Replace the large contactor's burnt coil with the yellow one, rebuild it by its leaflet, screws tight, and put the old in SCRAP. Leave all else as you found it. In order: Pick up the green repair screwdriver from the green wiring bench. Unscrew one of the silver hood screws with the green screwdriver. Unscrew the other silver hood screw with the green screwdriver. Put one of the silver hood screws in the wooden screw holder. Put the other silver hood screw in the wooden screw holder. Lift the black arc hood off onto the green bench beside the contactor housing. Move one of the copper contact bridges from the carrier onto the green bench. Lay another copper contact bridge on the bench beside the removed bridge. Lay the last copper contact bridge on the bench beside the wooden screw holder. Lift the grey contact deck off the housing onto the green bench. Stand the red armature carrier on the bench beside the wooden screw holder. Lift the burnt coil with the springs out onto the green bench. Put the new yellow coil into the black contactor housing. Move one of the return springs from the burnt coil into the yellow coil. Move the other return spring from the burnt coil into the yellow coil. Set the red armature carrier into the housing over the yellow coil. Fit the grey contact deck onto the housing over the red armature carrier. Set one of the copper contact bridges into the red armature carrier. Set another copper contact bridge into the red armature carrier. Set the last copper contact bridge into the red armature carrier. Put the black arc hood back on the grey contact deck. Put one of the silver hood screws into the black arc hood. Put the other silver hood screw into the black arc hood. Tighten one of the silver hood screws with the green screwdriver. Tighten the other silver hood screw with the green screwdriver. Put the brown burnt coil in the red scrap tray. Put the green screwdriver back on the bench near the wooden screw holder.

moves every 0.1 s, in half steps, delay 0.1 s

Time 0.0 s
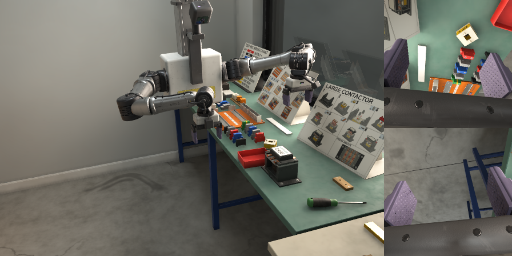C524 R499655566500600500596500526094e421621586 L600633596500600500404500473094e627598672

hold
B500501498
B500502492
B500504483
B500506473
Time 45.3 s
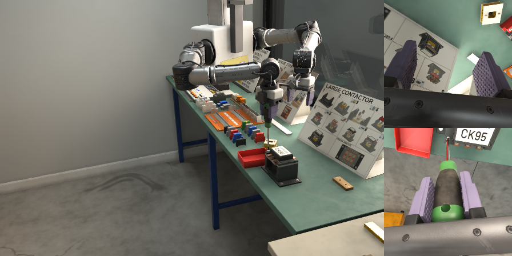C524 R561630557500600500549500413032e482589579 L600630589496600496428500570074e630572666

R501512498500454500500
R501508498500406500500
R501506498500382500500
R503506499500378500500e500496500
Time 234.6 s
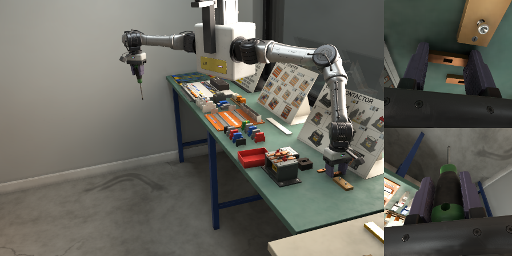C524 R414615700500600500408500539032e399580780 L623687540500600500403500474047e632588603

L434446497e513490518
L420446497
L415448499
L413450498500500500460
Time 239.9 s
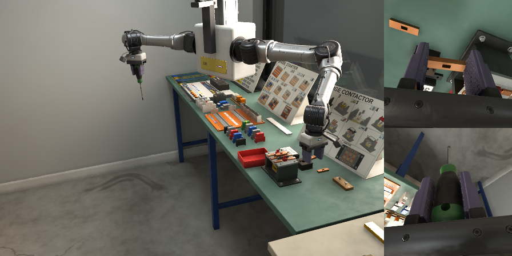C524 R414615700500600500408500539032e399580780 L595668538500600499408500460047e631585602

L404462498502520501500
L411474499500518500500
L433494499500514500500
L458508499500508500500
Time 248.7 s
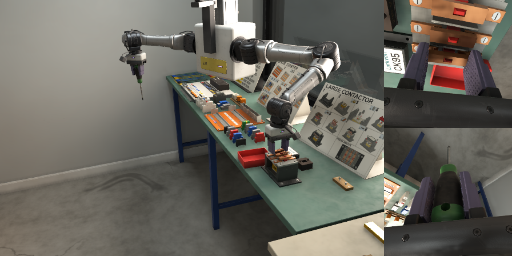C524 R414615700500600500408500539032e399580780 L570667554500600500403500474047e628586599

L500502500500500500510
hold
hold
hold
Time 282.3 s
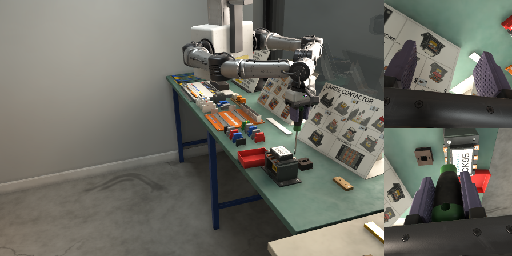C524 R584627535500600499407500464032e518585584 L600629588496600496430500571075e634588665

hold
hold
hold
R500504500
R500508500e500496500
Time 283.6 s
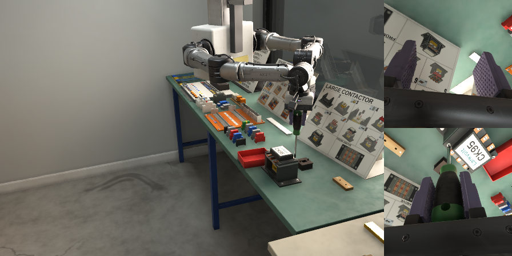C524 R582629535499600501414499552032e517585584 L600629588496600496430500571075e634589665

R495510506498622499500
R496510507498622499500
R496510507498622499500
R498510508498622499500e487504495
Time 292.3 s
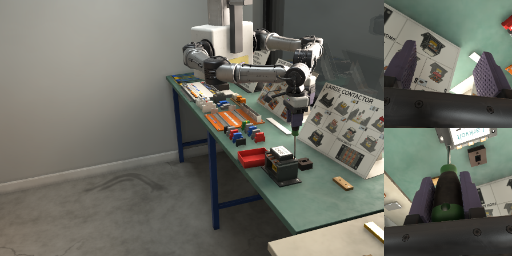C524 R580630537499600501506500600032e513587583 L600629588496600496430500571075e634589665

R504504505498608499500
R507504504498610499500e500500500 Le501500498
R508504502496612498500e501498498
R507504499496610500500e504500500
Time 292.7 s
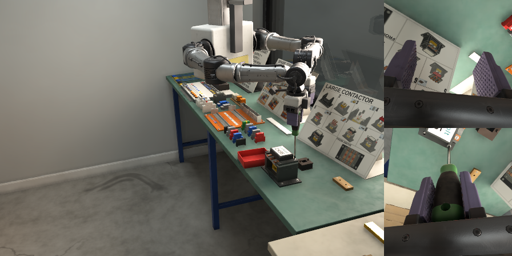C524 R581630538500600501577499564032e513587583 L600629588496600496430500571075e634589665

R508504497496610500500
R505504496496610500500
R503504495496610500500e502500501
R501504494496612500500
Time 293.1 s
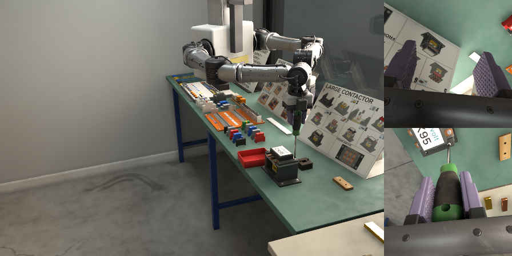C524 R582630538500600501599500489032e515587583 L600629588496600496430500571075e634589665

R501504494497612501500
R500504496496610503500e502498501 Le501500498
R500504496496610503500
R499506497496610503500
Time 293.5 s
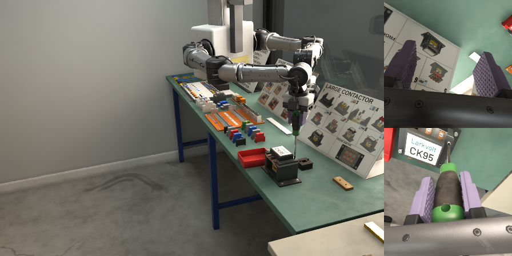C524 R583630537501600501560500420032e515587583 L601629588496600496430500571075e634589665

R499506497498602504500
R497506496498564504500e504496502 Le501500498
R496504498498524504500
hold
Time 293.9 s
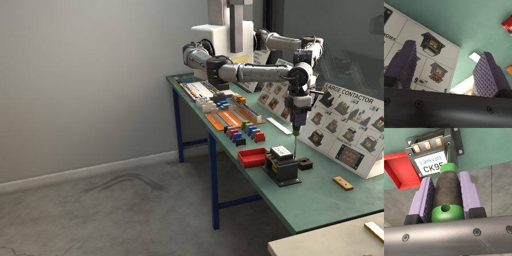C524 R583630537501600501515500401032e516587584 L600629588497600496430500571075e634589665

hold
R500496500 L500500500
R502490501499492502500
R501488503499450502500
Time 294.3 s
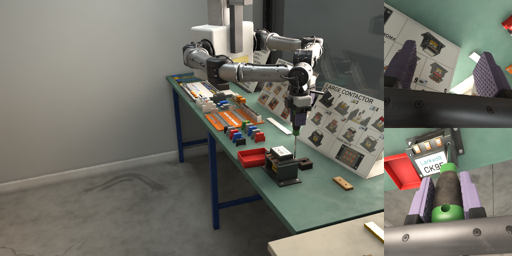C524 R583630537500600500517500401032e516586584 L600629588496600496430500571075e634589665

R500492504499406502500
R497498505500384500500
R494500503500380500500e488500496
R495500502500380500500
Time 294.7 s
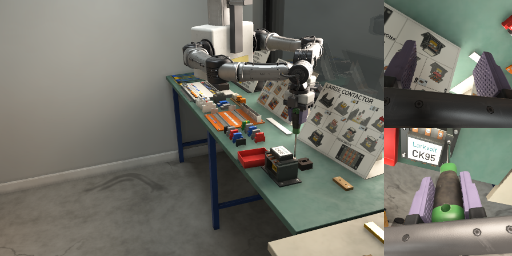C524 R583629538500600500581500442032e515587583 L600629588496600497430500571075e634589665

R496498500500380500500
R494500499502380501500e496498500
R494500499502380501500
R495498497500380500500
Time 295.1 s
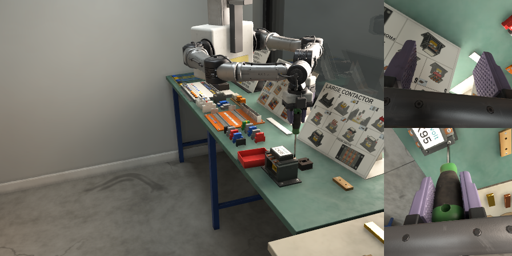C524 R581629538500600500596500527032e514587583 L600629588496600497430500571075e634589665

R496498495500380500500e498496499
R497500494500380500500
R497500494500378500500
R498500495500378500500
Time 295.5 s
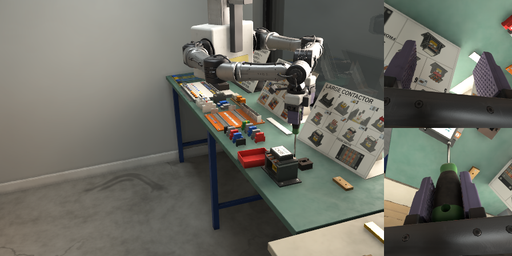C524 R581629537500600500539500592032e513587583 L600629588496600496430500571075e634589665

R501498494500380500500e505496503 Le501500498
R504500493500380500500
R504498493498380499500
R505500496500378500500
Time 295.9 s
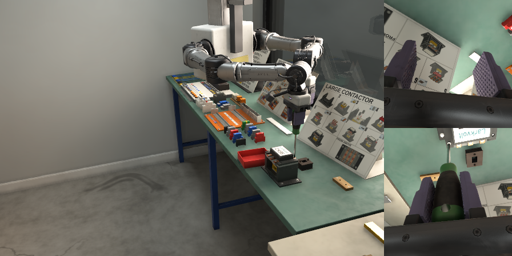C524 R581628535500600500443500582032e515587583 L601629588496600496430500571075e634589665

R506500497500378500500e509496505
R507500499500380500500
R505498498500380500500
R504500500500378500500
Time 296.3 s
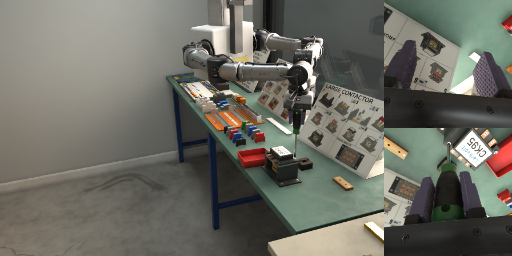C524 R582629535500600500400500506032e517587584 L600629588496600496430500571075e634589665

R506500501500388500500e505494503
R505498503500430500500
R502498501500474500500
hold
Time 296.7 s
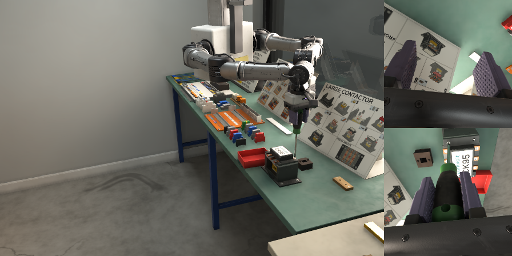C524 R583628535500600500407500464032e518586584 L601629588496600496430500571075e634589665

hold
R500502500
R499506502
R499512502
R499514502500506500500
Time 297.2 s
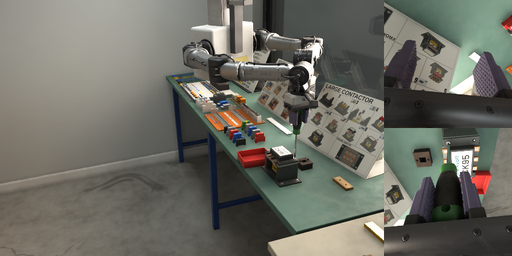C524 R583630536500600500407500464032e517587584 L600629588496600496430500571075e634589665

R498510499500548500500
R496508498500596500500
R496506500500618500500
R495506502500620500500e492498498
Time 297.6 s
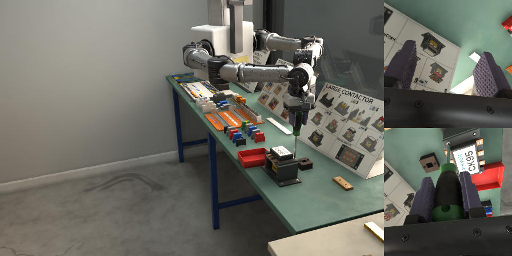C524 R582630535500600500400500510032e517588584 L600629588496600496430500571075e634589665

R495506502500622500500
R495506502500622500500
R496506503498622499500
R496506503498622499500e490500497 Le499500502
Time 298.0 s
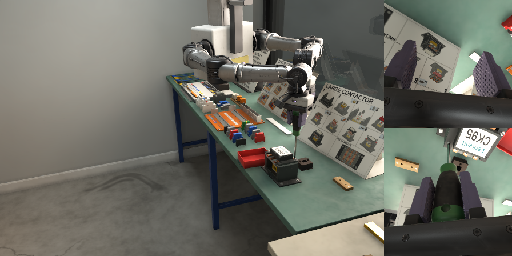C524 R581630536500600501445499583032e515588583 L600629588496600496430500571075e634589665

R498506504498622499500
R498506504498622499500
R500506504497624501500
R501506503498624499500e496500498 Le501500498
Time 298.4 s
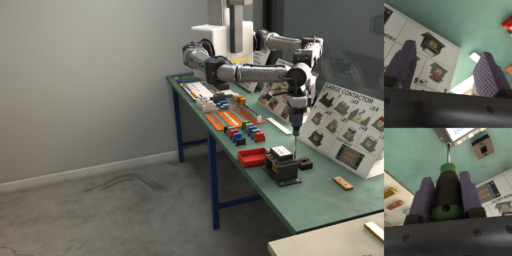C524 R581630537500600501531500595032e514588583 L601629588496600496430500571075e634589665

R501506503498622499500
R502506501498622499500
R502506501497622501500e503500499
R504506502499622502500
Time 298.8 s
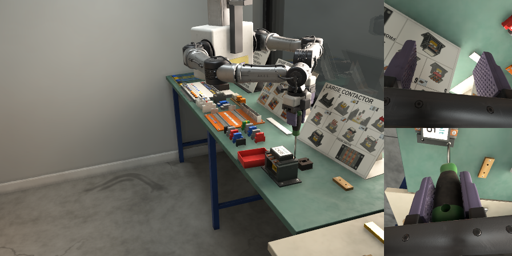C524 R582630538500600501597500524032e514587583 L601629588496600496430500571075e634589665

R503506499497622501500
R503506499497622501500e504498502
R504506497499622502500
R502506496499622502500
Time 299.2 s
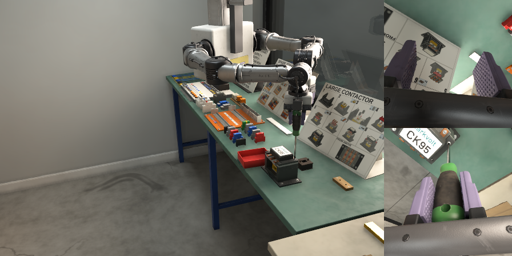C524 R583630538500600501586500449032e515587583 L601629588496600496430500571075e634589665

R502506496497622501500
R499506497497614501500e503502499
R499506497500574500500
hold
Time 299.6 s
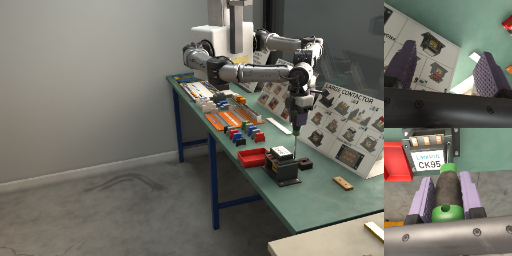C524 R583630537500600500520500402032e516588584 L601629588496600496430500571075e634589665

R498506499499506502500
hold
hold
R498498499
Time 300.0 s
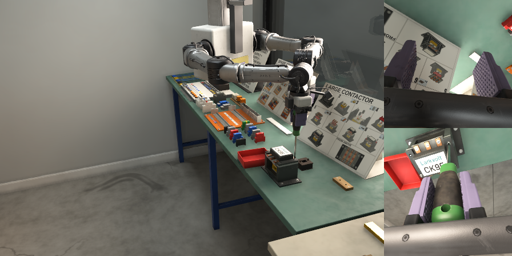C524 R583630537500600500514500401032e516588584 L601629588496600496430500571075e634589665

R499490502500492500500
R499488502500450500500
R496494503500406500500e497494496
R496498503500384500500
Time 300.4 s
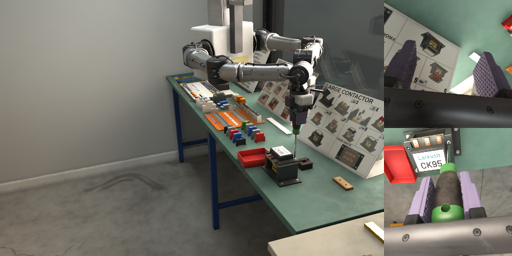C524 R583629537500600500548500412032e516587584 L600629588496600496430500571075e634589665

R496500503500380500500
R496502503500380500500e496500498
R495500502500380500500
R494498499500380500500
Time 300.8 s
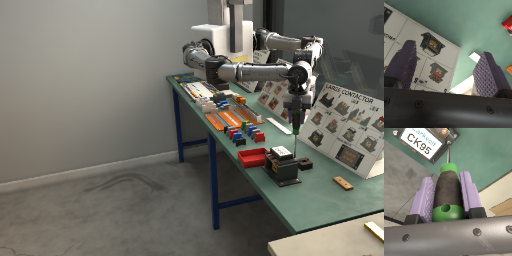C524 R582629538500600500598500483032e514587583 L600629588496600497430500571075e634589665

R495498497500380500500e493496501
R496500498500380500500
R497498496500378500500
R497500496500378500500
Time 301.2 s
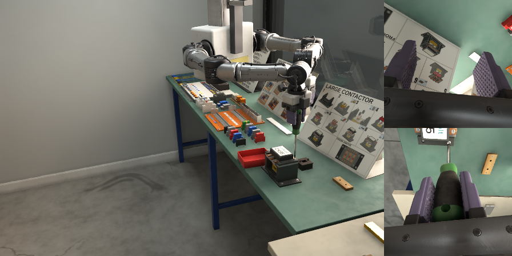C524 R581629537500600500575500566032e514587583 L600629588496600496430500571075e634589665

R498500495500380500500e502498501
R498500495500380500500
R501498494498380499500
R503500495498380499500e501496503
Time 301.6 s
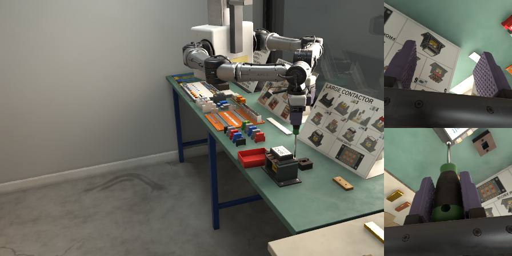C524 R581629536500600500495500600032e514587583 L600629588496600496430500571075e634589665

R502500496500380500500
R504498497499378502500
R506500497500378500500
R505500498500380500500e508496502
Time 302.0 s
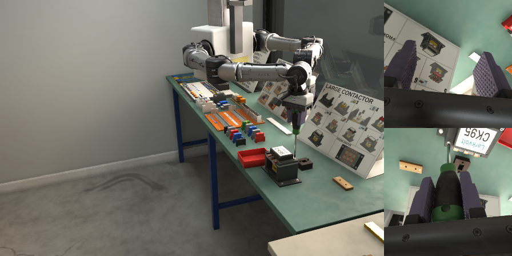C524 R582629536500600500419500558032e516587584 L600629588496600496430500571075e634589665

R503500499500380500500
R504498500500380500500
R504502500500386500500
R504508500500428500500
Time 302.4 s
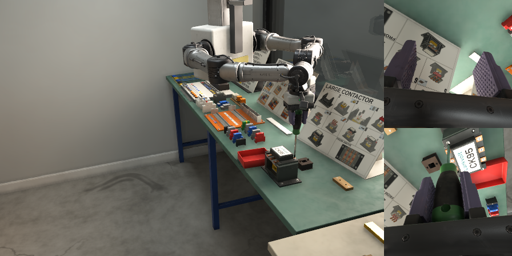C524 R583629536500600500403500475032e517587584 L600629588496600496430500571075e634589665

R500514500500482500500
R498512499500546500500
R496508500500596500500e494498499 Le501500498
R495508502500618500500e493498496
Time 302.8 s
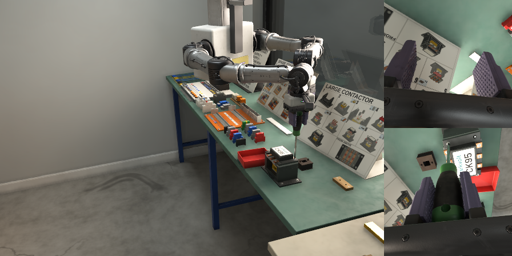C524 R582631535500600500400500510032e517588584 L600629588496600496430500571075e634589665

R495506502500620500500e492498498
R495506502500622500500
R495506504500622500500
R495506504498622499500
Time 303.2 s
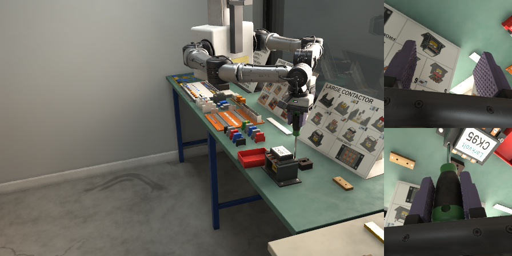C524 R581631536500600500445500584032e515588583 L600629588496600496430500571075e634589665

R497506505500622500500e492502498
R498506504500624500500
R500506504500624500500
R500506504498622499500e494500499 Le502500501
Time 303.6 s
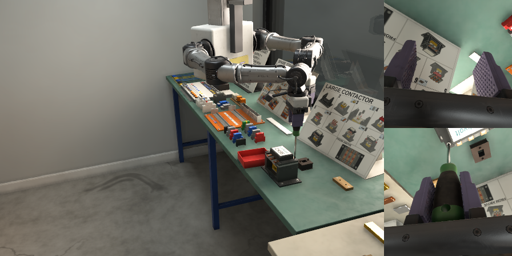C524 R581631537500600501521499598032e514588583 L601629588496600496430500571075e634589665

R502506505498622499500
R502506505498624499500
R503506504498622499500e499502497
R504506502500622500500
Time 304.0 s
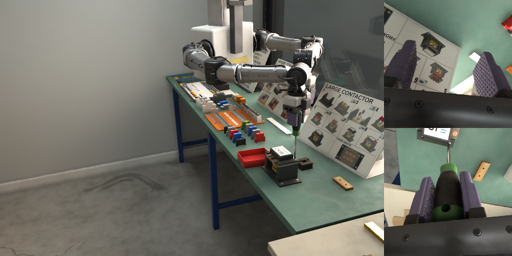C524 R582631538500600500589500545032e514588583 L601629588496600496430500571075e634588665

R504506502500624500500
R504506502498622499500
R504506500498622499500
R504506497500622500500
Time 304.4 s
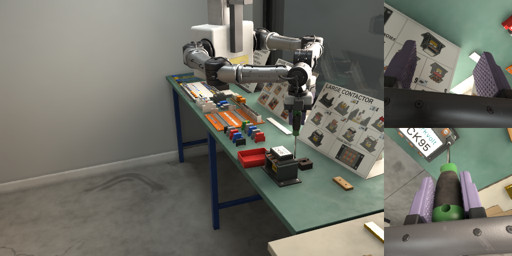C524 R583631538500600500591500458032e515589583 L600629588496600496430500571075e634588665

R504506497500622500500
R504506497500622500500
R502506496500614500500
R501506498500572500500
